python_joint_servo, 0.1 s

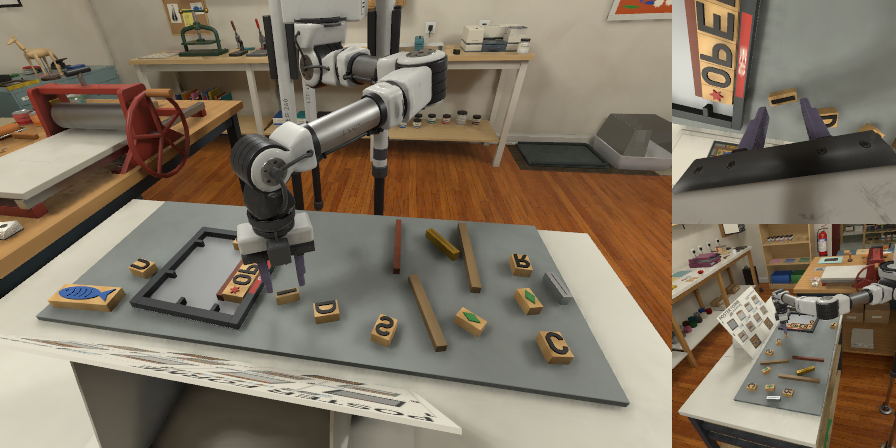R joints -48 94 97 90 86 83 -67, 796 32 66, 0 0 -100, -42 91 0, 45. Torso joints 653. Base. Camera 1160 203 469, -79 -16 -59, -17 98 -4
arm.servo_j([-0.838, 1.633, 1.694, 1.576, 1.510, 1.448, -1.168])
arm.gripper.move(0.045)
torso.move(0.653)
base.move(0.000, 0.000, 0.000)

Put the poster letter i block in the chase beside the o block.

arm.servo_j([-0.836, 1.621, 1.706, 1.573, 1.521, 1.437, -1.168])
arm.gripper.move(0.051)
